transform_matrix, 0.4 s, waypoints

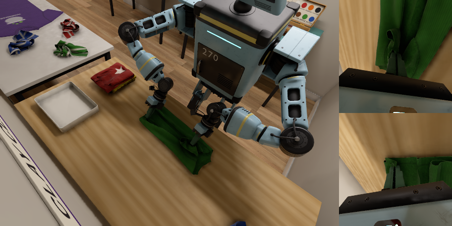R 417 -156 27, 54 -5 -84, -84 7 -54, 3. L 382 137 59, 46 -5 -89, -89 8 -46, 2. Base. Camera 846 301 844, -51 -37 -78, -68 73 10
right matrix: -0.088 -0.839 0.537 0.417 -0.996 0.072 -0.051 -0.156 0.005 -0.539 -0.842 0.027; gripper: 0.003
left matrix: -0.094 -0.885 0.456 0.382 -0.996 0.081 -0.048 0.137 0.005 -0.458 -0.889 0.059; gripper: 0.002
base: 0.000 0.000 0.000

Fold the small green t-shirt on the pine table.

right gripper: 0.005
left matrix: -0.093 -0.900 0.427 0.387 -0.996 0.082 -0.046 0.137 0.006 -0.429 -0.903 0.081; gripper: 0.000
